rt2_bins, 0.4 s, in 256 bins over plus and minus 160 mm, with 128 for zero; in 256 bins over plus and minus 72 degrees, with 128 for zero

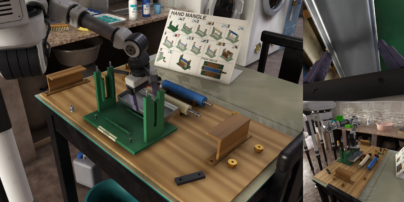R 638 -2 79, 18 0 -98, -98 1 -18, 89. Base. Camera 9 -705 609, 59 64 -49, 73 -68 0

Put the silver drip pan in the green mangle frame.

0 107 128 124 128 128 128 71 128 128 128
